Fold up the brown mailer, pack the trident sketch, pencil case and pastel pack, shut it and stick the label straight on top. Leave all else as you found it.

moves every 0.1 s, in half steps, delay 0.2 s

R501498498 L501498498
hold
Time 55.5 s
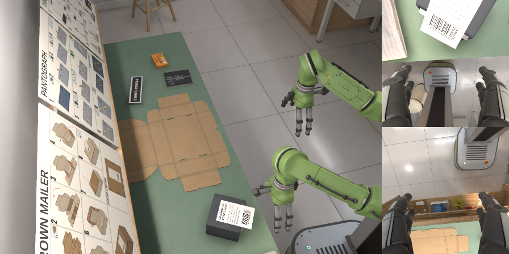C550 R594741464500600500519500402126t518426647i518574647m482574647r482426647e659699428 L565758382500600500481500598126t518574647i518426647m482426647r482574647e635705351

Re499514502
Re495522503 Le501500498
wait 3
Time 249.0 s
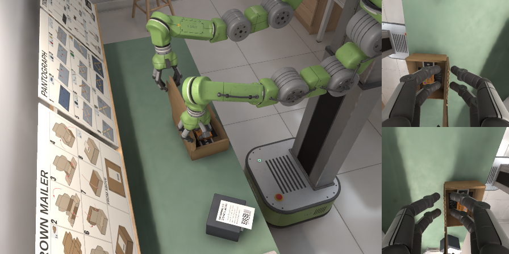C550 R475736504508598484594498535019t519483647i518517647m482517647r482483647e542692540 L500736440495598517408502462019t518517646i518482646m482483646r482517646e576690452

hold
L503500500
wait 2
L502498501
hold
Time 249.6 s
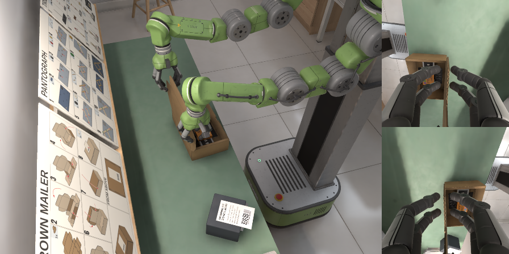C550 R475736504508598484594498535019t519483647i518517647m482517647r482483647e542692540 L500736440495598517408502462019t518517646i518482646m482483646r482517646e576690452

Rt500505500i500495500m500495500r500506500 Lt500496500i500504500m500505500r500496500
hold
Rt500505500i500494500m500495500r500506500 Lt500496500i500505500m500505500r500496500
Rt500505500i500494500m500495500r500506500 Lt500496500i500505500m500505500r500496500
Rt500505500i500494500m500495500r500506500 Lt500496500i500505500m500505500r500496500
Rt500505500i500494500m500495500r500506500 Lt500496500i500505500m500505500r500496500
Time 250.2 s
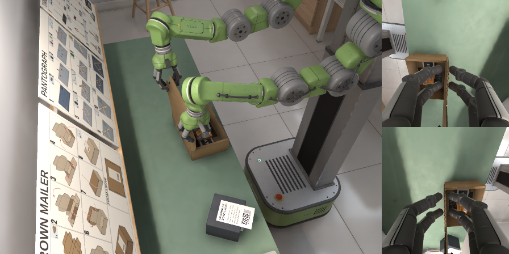C550 R475736504508598484594498535006t519489647i518511647m482512647r482490647e542692540 L500736440495598517408502462009t518513646i518488646m482488647r482512646e576690452

Rt500505500i500495500m500495500 Lt500496500i500505500m500505500r500496500
Rt500503499i500495498m500495498r500505498 Lt500501500i500505500m500505500r500496500
Rt500507496i500488494m500489494r500511494 Lt500499499i500501499m500502499r500499499
Rt500511493i500483490m500484491r500517490 Lt500494498i500507497m500508496r500493497
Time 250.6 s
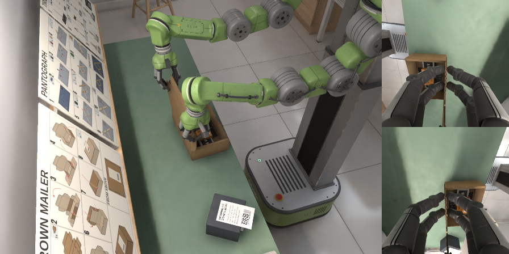C550 R475736504508598484594498535000t519492648i518508648m482509648r482493648e541692540 L500736440495598517408502462001t518510647i518493647m482493647r482509647e576690452

Ri500483491m500484492r500518491 Lt500489496i500512494m500513493r500487494
Rr500517491 Lt500488495i500515493m500516492r500484492
Lm500516492
Lt500490495
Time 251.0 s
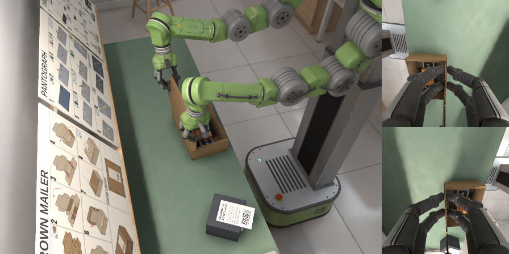C550 R475736504508598484594498535000t519493646i518507646m482508646r482494647e542692540 L500736440495598517408502462000t518508646i518494646m482494646r482508646e576690452

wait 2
R510498503500514503500 L509498505499484504500
R516498506498530506500 L515498507499470507500
R523498507496538507500 L519500511499462507500
R525498505495540506500 L519500511499462507500
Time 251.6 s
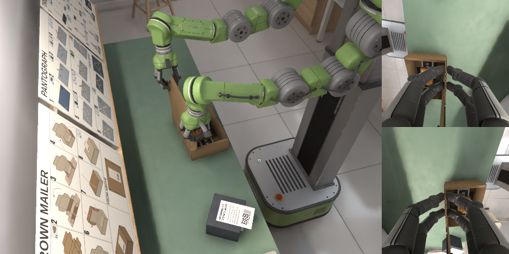C550 R477736505503598483598501522000t519493646i518507646m482508646r482494646e544695541 L501736441490598515413499450000t518508646i518494646m482494646r482508646e579694453

R523500504495540506500 L519500511499462507500
R520500504495540506500 L517500511499462507500e532526514
R521502503495538506500i500486493r500516492 L515502513501462508500
R521502503495538506500 L518502513501462511500
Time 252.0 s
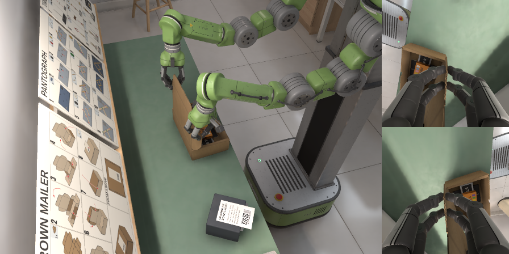C550 R480736505494598480600506497000t519492646i518506646m482508646r482494646e551703543 L504736443482598511428494431000t518509646i518495646m482494646r482508646e586700456

R524502502494538508500 L520504514501462511500
R526504501491538508500 L518504516502462513500
R526504501489538509500 L518506516502462513500
R524506500488538508500 L520506517501462514500
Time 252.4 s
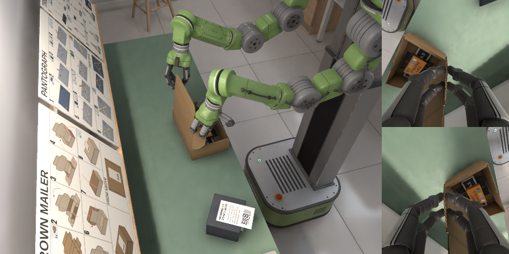C550 R484737506483596479595510470000t519492646i518506646m482508646r482494646e559711545 L507737445472596505450490414000t518508646i518495646m482494646r482508646e594707459

R525506498488538508500 L520506517503462515500
R525506498489538509500 L517508517503464515500
R525508498487536510500 L517508517503464515500
R524508497485536508500 L517510517504464517500
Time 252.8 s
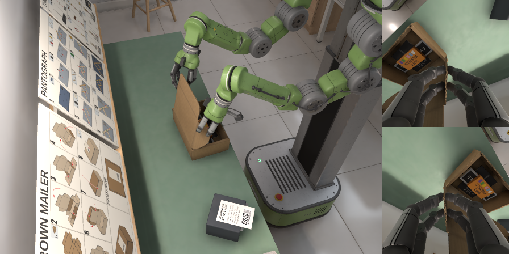C550 R488738506470593478583513445000t519492646i518506646m482508646r482494646e568719547 L510738448462593497475487404000t518508646i518495646m482494646r482508646e602714463

R522510495484534510500 L514510517506464518500
R522510495482534508500 L514512517508466518500
R522512495481534510500 L514512517509466521500
R521512494481534510500 L514514517509466521500
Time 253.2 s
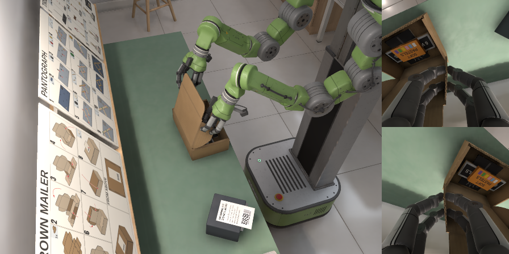C550 R492740506459588476566511425000t519492646i518506646m482508646r482494647e577725550 L513740451454588490502489401000t518508646i518495646m482494646r482508646e610720466

R521514494481534510500 L513514516509468521500
R521514494481534510500 L511514518509468521500
R522514495481532510500 L511516518507466522500
R522516495480530512500 L513518519505468522500
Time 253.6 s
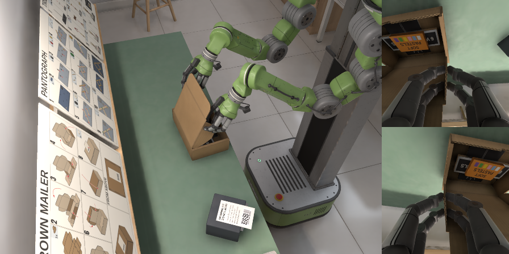C550 R496742505447582477545504411000t519492646i518506646m482508646r482494647e587730553 L516742454445582483526497404000t518508646i518495646m482494646r482508646e619725468

R524522500479526519500 L517524517502474528500
R527528502478520526500 L521530515498482533500
R527534505480512530500 L525536514494488537500
R527538505480508533500 L524538512492492538500i500512494
